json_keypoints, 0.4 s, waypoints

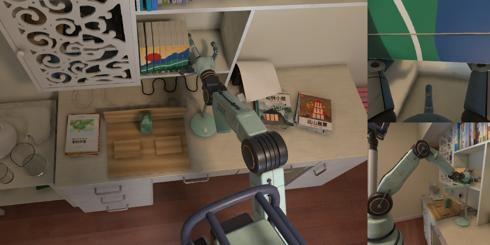R 762 -67 419, 98 -14 -13, 5 -51 86, 122, tips 0 -68 147, 60 35 147, -60 35 147. Base. Camera 33 375 1457, 38 -23 -90, -37 -92 8
{"arm": {"points": [644.6, -50.2, 434.7, 759.1, -30.6, 357.6, 765.6, -102.5, 480.2], "thumb": [0.0, -68.1, 147.0], "index": [60.0, 35.3, 146.8], "middle": [-60.1, 35.1, 146.8]}, "base": [0.0, 0.0, 0.000]}

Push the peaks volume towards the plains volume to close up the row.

{"arm": {"points": [649.5, -29.6, 435.3, 764.3, -8.7, 357.4, 770.6, -82.9, 482.0], "thumb": [0.0, -71.3, 146.4], "index": [60.2, 35.0, 146.9], "middle": [-60.2, 35.3, 146.6]}}
